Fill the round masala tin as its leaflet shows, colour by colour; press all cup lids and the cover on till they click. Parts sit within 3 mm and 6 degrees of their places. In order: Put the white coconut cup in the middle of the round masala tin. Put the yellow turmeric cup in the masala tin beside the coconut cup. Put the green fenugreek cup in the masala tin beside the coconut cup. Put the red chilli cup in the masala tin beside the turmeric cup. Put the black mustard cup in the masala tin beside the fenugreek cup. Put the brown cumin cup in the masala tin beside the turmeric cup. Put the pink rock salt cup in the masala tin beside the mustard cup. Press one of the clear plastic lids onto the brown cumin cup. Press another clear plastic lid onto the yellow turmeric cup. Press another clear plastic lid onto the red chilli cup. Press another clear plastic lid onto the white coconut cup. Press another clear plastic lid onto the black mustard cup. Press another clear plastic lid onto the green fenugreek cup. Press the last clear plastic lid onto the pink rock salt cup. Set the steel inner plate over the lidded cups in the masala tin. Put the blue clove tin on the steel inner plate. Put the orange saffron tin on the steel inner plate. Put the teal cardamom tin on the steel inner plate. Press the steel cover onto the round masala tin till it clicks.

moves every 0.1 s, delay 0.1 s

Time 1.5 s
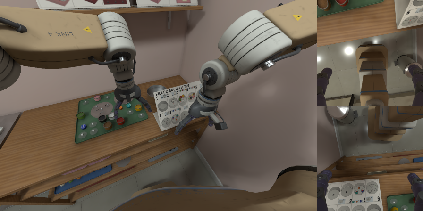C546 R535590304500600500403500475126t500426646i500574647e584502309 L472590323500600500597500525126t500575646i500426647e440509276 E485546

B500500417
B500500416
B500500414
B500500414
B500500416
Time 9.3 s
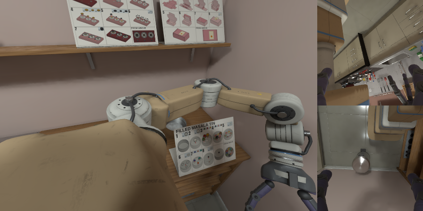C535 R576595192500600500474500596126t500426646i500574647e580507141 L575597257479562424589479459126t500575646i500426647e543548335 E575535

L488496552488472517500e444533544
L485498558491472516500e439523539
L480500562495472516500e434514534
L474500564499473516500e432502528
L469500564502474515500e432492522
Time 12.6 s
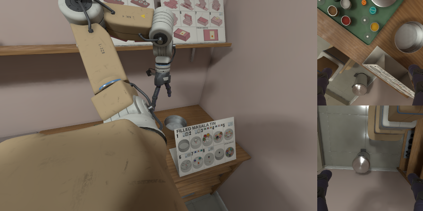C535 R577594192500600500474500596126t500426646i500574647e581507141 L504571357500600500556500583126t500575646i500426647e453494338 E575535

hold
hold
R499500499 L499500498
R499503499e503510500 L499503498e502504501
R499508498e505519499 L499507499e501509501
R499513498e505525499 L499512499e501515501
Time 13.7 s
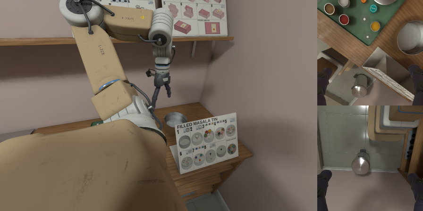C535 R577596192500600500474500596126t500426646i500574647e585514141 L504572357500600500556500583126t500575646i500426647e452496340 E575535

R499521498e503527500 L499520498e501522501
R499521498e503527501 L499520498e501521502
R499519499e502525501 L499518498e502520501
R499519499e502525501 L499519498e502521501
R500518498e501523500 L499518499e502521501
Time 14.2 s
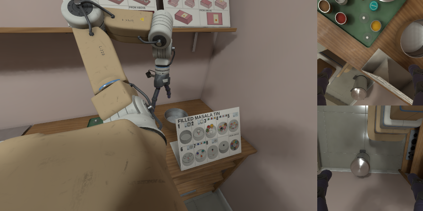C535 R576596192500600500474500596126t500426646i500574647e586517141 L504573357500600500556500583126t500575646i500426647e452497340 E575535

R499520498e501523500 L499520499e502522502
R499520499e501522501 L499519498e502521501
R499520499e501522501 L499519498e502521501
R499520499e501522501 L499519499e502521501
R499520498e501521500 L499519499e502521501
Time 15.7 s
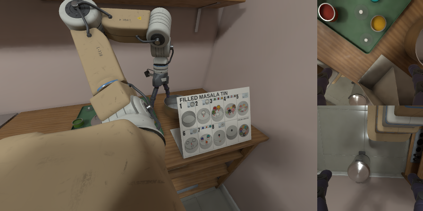C535 R575595191500600500474500596126t500426646i500574647e585517140 L502571356500600500556500583126t500575646i500426647e450497340 E575535

R499501498
hold
hold
hold
L494502495501496501500t500493500i500507500e498497495
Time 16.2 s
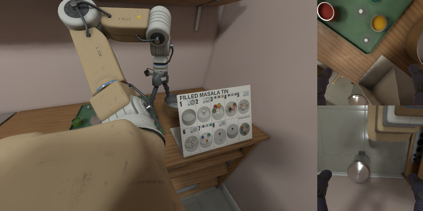C535 R575594191500600500474500596126t500426646i500574647e585517140 L502571356500600500556500583126t500575646i500426647e450497340 E575535

L487505492501491502500t500488500i500512500e494495489
L479507495502487503500t500489500i500512500e490496487
R499499499 L472509502502484503500t500491500i500511500e490495485
L467510513502483504500t500493500i500511500e492497489
L464510523501482504500t500495500i500511500e494502497
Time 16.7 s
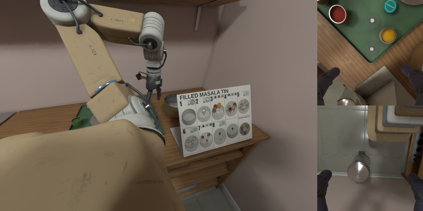C535 R575594191500600500474500596126t500426646i500574647e585517140 L492575356495600502537500593102t500560646i500441647e446495334 E575535

L463510529501482504500t500495500i500511500e497503501
L461510533501483505500t500494500i500509500e504496500
L459509535502483505500t500493500i500504500e507496503
L459509534502483505500t500492500i500504500e507502508
L459510530501483505500t500501500i500501500
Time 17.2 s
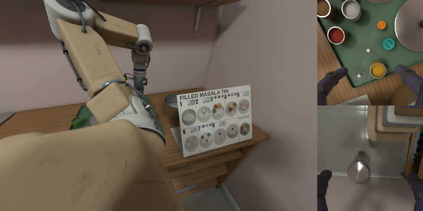C535 R575594191500600500474500597126t500426646i500574647e585517140 L472581373488599500506501600080t500551646i500454647e445495334 E575535

L457510527501483505500t500501500i500508500
L458510517501483505500t500498500i500501500e507502508
L459510507500482506500t500495500e505500505
L462509492500482505500t500498500i500498500e495502499
L464511478500482505500t500497499i500506499
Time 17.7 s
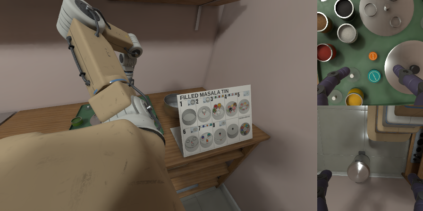C535 R575594191500600500474500596126t500426646i500574647e585517140 L450587382480598493473501596073t500547647i500457647e448497338 E575535

L470512465499484504500i500499500
L476513457499487503500t500496500i500505500
L482514458499490503500t500499500i500496500
L488515465499492502500
L494515476499495501500e487509493
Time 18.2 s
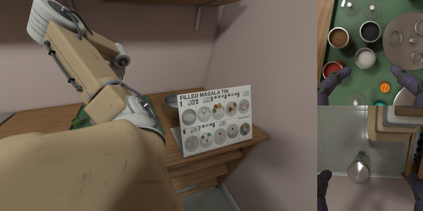C535 R575594191500600500474500596126t500426646i500574647e585517140 L437595364477596487450500587068t500544646i500459647e437499330 E575535

L496513485e490510498
L498507493499499500500
L499501497
hold
hold
L499506502
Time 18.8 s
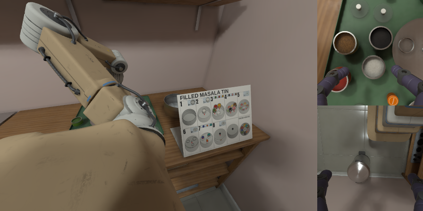C535 R575594191500600500474500596126t500426646i500574647e585517140 L435600358477596485447501585071t500544646i500456646e433502328 E575535

L499515504
L500524505
L500527503
L499524501501500501500
L499517499t500496500i500504500
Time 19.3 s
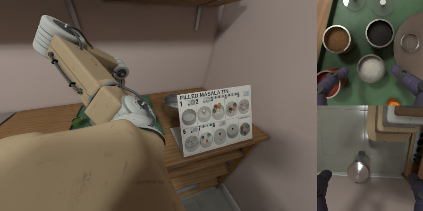C535 R575594191500600500474500596126t500426646i500574647e585517140 L436609360477596484447501585071t500544646i500456646e433508333 E575535

L500510498i500506500
L500505498i500504500
L499502499t500496500i500506500
Lt500499500i500501500
Li500499500
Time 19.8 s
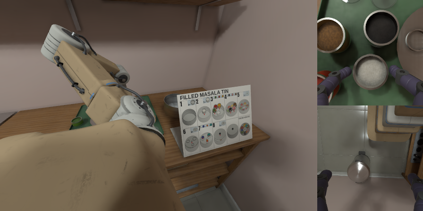C535 R575594191500600500474500596126t500426646i500574647e585517140 L435615360476596485447500584062t500540646i500461646e432512336 E575535

Lt500495500i500505500
Lt500495500i500505500
Lt500495500
Lt500499500i500501500
Lt500495499i500508499
Lt500491498i500514497
Lt500488498i500518496
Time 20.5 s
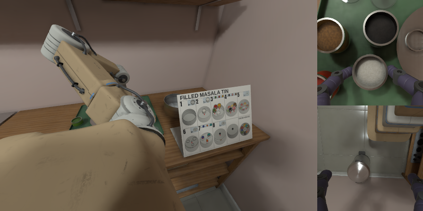C535 R575594191500600500474500596126t500426646i500574647e585517140 L435615360476596485447500585054t500535646i500465647e432512336 E575535

hold
Lt500488498i500517497
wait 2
L500486499
L500472499
L500458498
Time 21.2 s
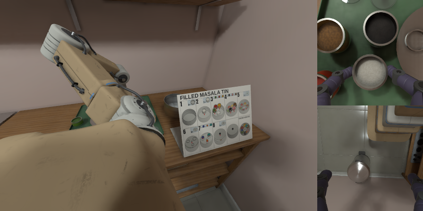C535 R575594191500600500474500596126t500426646i500574647e586517140 L435614360476596485447500584052t500534646i500466646e433510335 E575535

L502450500500501499500
L511453508500505499500
L522459516499509500500
L534475524499513500500
L541489529500516500500
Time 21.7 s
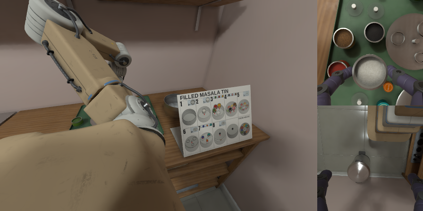C535 R575594191500600500474500597126t500426646i500574647e586517141 L440591364476596487452500588052t500534646i500466646e439497330 E575535

L544497529500517500500e534497527
L544499528500517500500e536498525
L546499527500518499500e536501524
L546498526500518499500
L546499525501518499500
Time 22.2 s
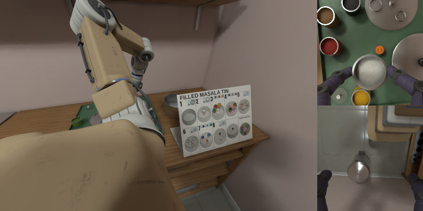C535 R575594191500600500474500597126t500426646i500574647e585517140 L463589380472596494482500598052t500534646i500466646e456496342 E575535

L547499525501519499500
L547498524501519499500
L547498522501518500500
L547498521501518500500
L547498520501519499500
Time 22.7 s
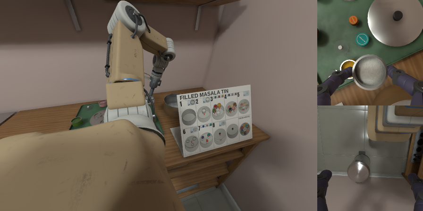C535 R575594191500600500474500596126t500426646i500574647e585517140 L489589393472596504516501599052t500534646i500466646e477498351 E575535

L548498519500519499500
L548498517500519499500
L548498516501519499500
L547497515501518499500
L543497513501516499500
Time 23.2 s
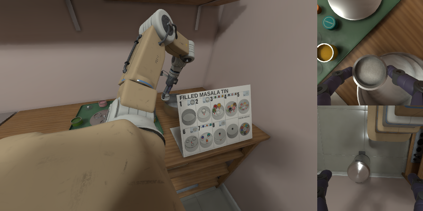C535 R574594191500600500474500596126t500426646i500574647e585517140 L515589404475596512548501588052t500534646i500466646e500502351 E575535

L536497510501514499500
L527497506501511499500
L518497504501508499500
L509497502
hold
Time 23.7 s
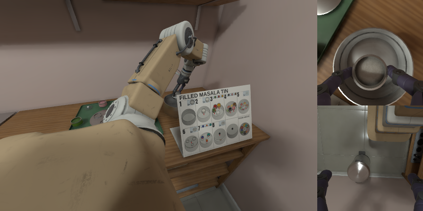C535 R574594191500600500474500596126t500426646i500574647e584517140 L533589409479596518567501574052t500534646i500466646e515508348 E575535

hold
L499498498
L499499498
L499509497
L499521497
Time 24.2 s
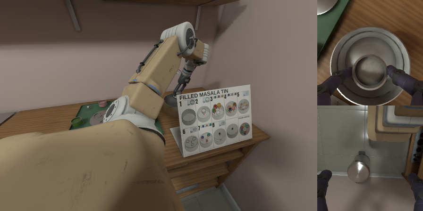C535 R574594191500600500474500596126t500426646i500574647e585517140 L534589409479596519568500574052t500534646i500466646e515508348 E575535

L499534498
L499541498
L499539498
L499529498
L499521498
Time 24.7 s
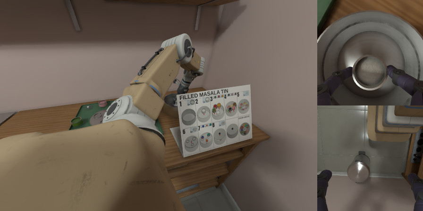C535 R574594191500600500474500596126t500426646i500574647e585517140 L534607409479596518568501574052t500534646i500466646e516516353 E575535

L499514498
L499508499
L499505499
hold
hold
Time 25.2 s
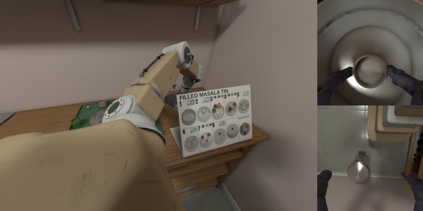C535 R574594191500600500474500596126t500426646i500574647e585517140 L534615409479596519568500574052t500534646i500466646e516521354 E575535

hold
Lt500491499i500513498
Lt500497500i500505500
Lt500501500i500499500
Lt500503500i500497500
Lt500505500i500495500
hold
Li500498500
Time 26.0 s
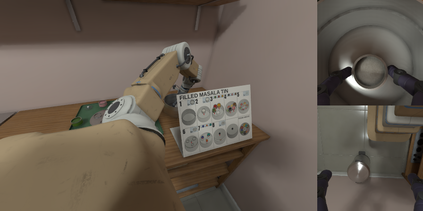C535 R574594191500600500474500596126t500426646i500574647e585517140 L534616409479596519568500574058t500537646i500462647e516521354 E575535

Li500499500
L499496498t500501500
L499486498
L499472498t500505500i500496500
L498458497t500504500
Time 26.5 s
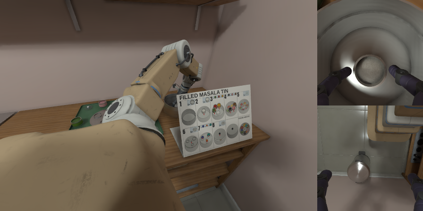C535 R574594191500600500474500596126t500426646i500574647e585517140 L533612409479596519568500574063t500540646i500460647e516520354 E575535

L493451494500501500500
L480459485500503500500
L465474474500505500500i500499500e457467498
L457487468500507501500
L454495467500507501500
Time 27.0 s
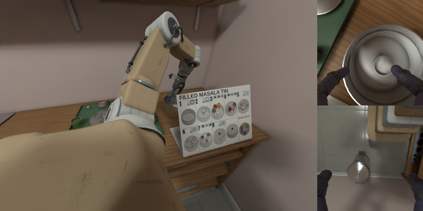C535 R574594191500600500474500596126t500426646i500574647e585517140 L524594402482596520572499570071t500544646i500457647e503503351 E575535

L454498466499507501500
L455499466499507501500
L455500465499507501500
L456502466500507501500e451499491
L461505470500506501500e458504493
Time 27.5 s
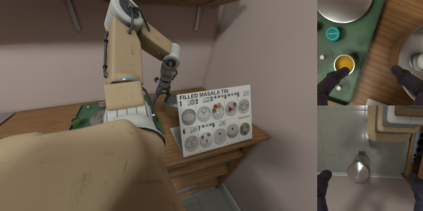C535 R575594191500600500474500597126t500426646i500574647e585517140 L500594384484596523581499559071t500544646i500456647e474495348 E575535

L468508476499505501500
L478511484499503501500
L488511490
L494507495
hold
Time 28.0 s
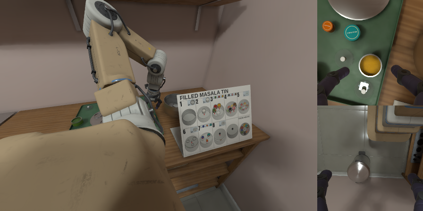C535 R575594191500600500474500597126t500426646i500574647e585517140 L488600375485596523584500554071t500544646i500456647e459497345 E575535

L499499499500501500500
hold
L500498499500500500500
hold
hold
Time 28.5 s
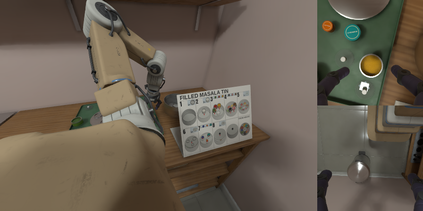C535 R575594191500600500474500596126t500426646i500574647e585517140 L488600375485596523585500553071t500544646i500456647e459497345 E575535

hold
hold
L499512499
L500525500
L500529500
L499525499t500496500i500504500
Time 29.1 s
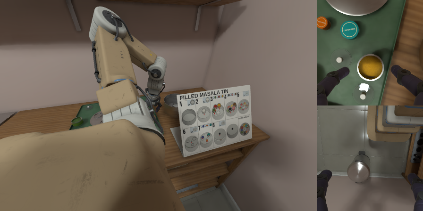C535 R575594191500600500474500596126t500426646i500574647e585517140 L488607376485596523585500553071t500544646i500456647e460501349 E575535

L499517498i500505500
L499509498i500504500
Lt500496500i500506500
Lt500499500i500501500
Li500499500
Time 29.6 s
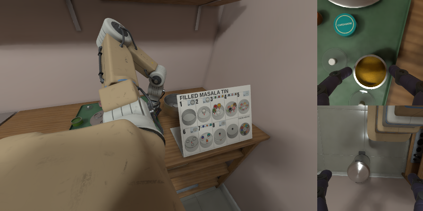C535 R575594191500600500474500596126t500426646i500574647e585517140 L488614376485596523585500553060t500539646i500462647e462507354 E575535

Lt500495500i500505500
Lt500495500i500505500
L499499499t500495500
Lt500499500i500501500
Lt500495499i500507499
Lt500491498i500514497
Lt500488498i500518496
hold
Lt500488498
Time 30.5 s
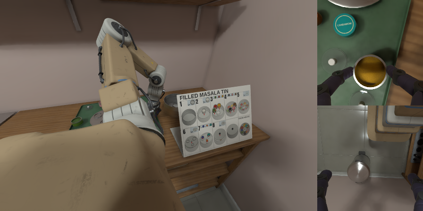C535 R575594191500600500474500596126t500426646i500574647e585517140 L488614376485596523585500553052t500535646i500466646e462507354 E575535

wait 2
L499486499
L500473499
L500460499
L501453501
L509454510500502500500e497483484
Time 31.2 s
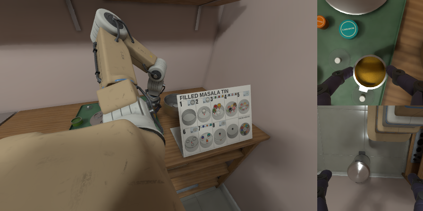C535 R575594191500600500474500597126t500426646i500574647e585517140 L488605376485596524585500553052t500534646i500466646e460501348 E575535

L518463520500505500500e505495498
L526476530500507500500e517502509
L529489536500507500500e528505515
L531496538500508500500
L532497538500508500500
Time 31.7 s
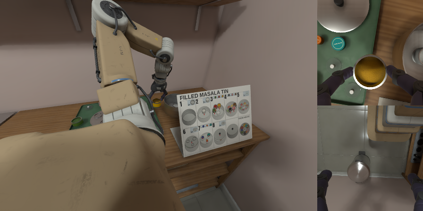C535 R575594191500600500474500596126t500426646i500574647e585517140 L499589388487596524589500546052t500534646i500466646e465497347 E575535

L532498537501508500500
L532498537501509499500
L532499538501509499500
L531499537501508499500
L528498533502507499500
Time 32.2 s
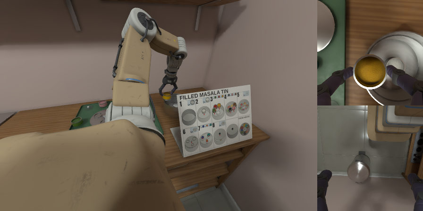C535 R575594191500600500474500596126t500426646i500574647e585517140 L516589409491597525595501532052t500534646i500466646e486502354 E575535

L524497528502507499500
L518498521501506500500
L513498515501504500500
L506498508
hold
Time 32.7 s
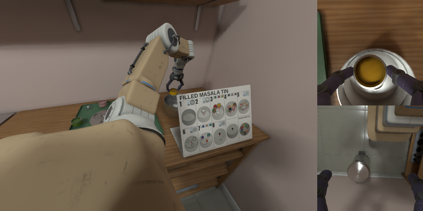C535 R574594191500600500474500596126t500426646i500574647e585517140 L528589423494596526598501521052t500534646i500466646e504510355 E575535

hold
hold
L499508498
L500521498
L499534499
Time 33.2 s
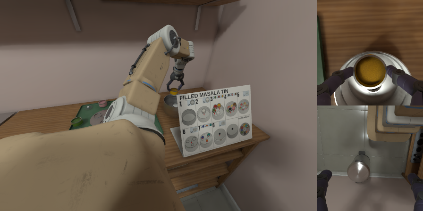C535 R574594191500600500474500597126t500426646i500574647e585517140 L529590424494596526598500521052t500534646i500466646e504511355 E575535

L499539499
L498537498
L499529498
L499519498
L499513498
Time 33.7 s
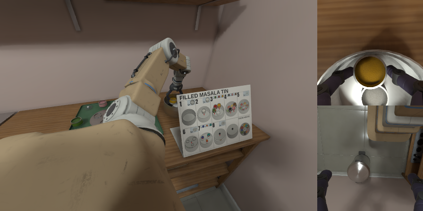C535 R574594191500600500474500596126t500426646i500574647e585517140 L529609423494596526598501521052t500534646i500466646e504520359 E575535

L499508498
L499504499
L500501499
L499499498500500499500
hold
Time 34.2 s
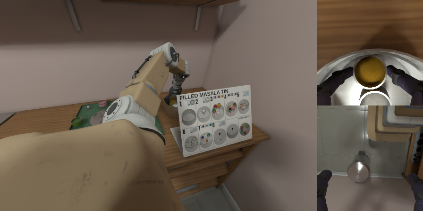C535 R574594191500600500474500596126t500426646i500574647e585517140 L529614424494596526598500521051t500534646i500466646e505523360 E575535

hold
Lt500491499i500513498
Lt500497500i500505500
Lt500501500i500499500
Lt500503500i500497500
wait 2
L499496498
